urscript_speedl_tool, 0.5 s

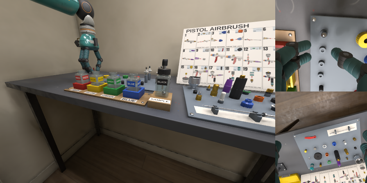R 245 -138 55, 0 100 0, -83 0 56, 126, tips 0 -75 146, 12 74 147, -12 74 147. L -217 52 465, 0 100 -1, 37 1 93, 32, tips 0 25 146, 12 -24 146, -12 -24 147. Base. Head 34 20. Camera 122, 0 35 94, 100 0 0

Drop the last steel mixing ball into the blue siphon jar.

speedl(in_tool([0.000, 0.000, 0.000, 0.00, 0.00, 0.00]), a=5) # right
rq_move(0) # right
set_thumb([0.000, 0.000, 0.000]) # right
set_index([0.000, 0.000, 0.000]) # right
set_middle([0.000, 0.000, 0.000]) # right
speedl(in_tool([0.019, 0.010, 0.030, 0.00, 0.00, 0.00]), a=5) # left
rq_move(190) # left
set_thumb([0.000, 0.000, 0.000]) # left
set_index([0.000, 0.000, 0.000]) # left
set_middle([0.000, 0.000, 0.000]) # left
set_base([0.000, 0.000, 0.000])
set_head([0.00, 0.00])
